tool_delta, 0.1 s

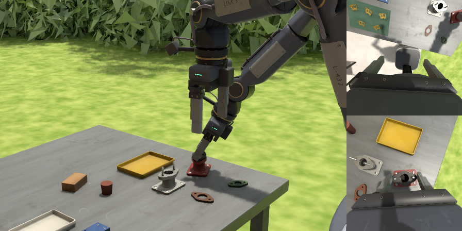R 73 528 1323, -48 87 12, 24 0 97, 69. L 76 319 980, 0 100 0, 50 0 87, 110. Camera 1411, 0 30 95, 100 0 0

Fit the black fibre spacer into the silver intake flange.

R507500488500500500492 L500500500500500500500
